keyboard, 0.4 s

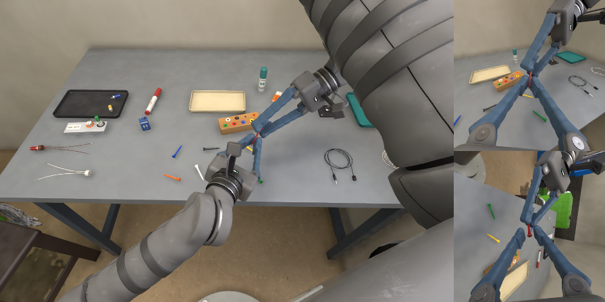R 86 435 404, -78 56 -28, -52 -83 -22, 20. L 65 453 372, 41 24 88, 87 19 -45, 3. Camera 588, 0 80 61, 100 0 0

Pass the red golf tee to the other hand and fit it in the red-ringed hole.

R> x20 L> x3
